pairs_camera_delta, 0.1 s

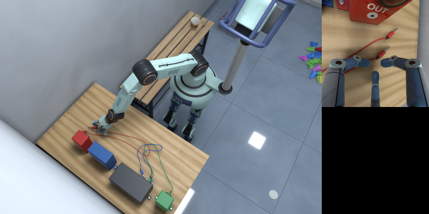R -403 132 1625, -57 36 74, -36 -92 17, 28, tips 0 -22 133, 19 11 133, -19 11 133. Base. Camera 1551, 2 -46 -89

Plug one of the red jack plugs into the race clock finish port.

position x=-10 y=+0 z=+4 grip=-1 thumb thumb_x=+0 thumb_y=+0 thumb_z=+0 index index_x=+0 index_y=+0 index_z=+0 middle middle_x=+0 middle_y=+0 middle_z=+0
